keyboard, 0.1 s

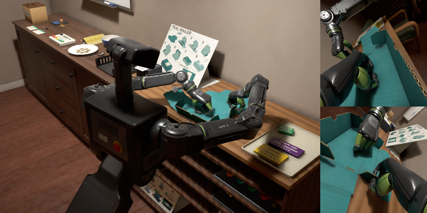R 361 845 1421, 1 100 7, -62 -5 78, 0, tips 18 37 106, 20 52 107, 6 44 69, -10 40 60, -21 40 55. L 213 876 1425, 19 98 -12, -79 22 58, 9, tips 18 -30 106, 18 -65 107, 6 -43 75, -10 -40 66, -21 -39 59. Base. Camera 878, 0 50 87, 100 1 0

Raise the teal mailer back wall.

R> a1 r1 s1 thumb -1 -2 2 index 0 2 2 L> z5
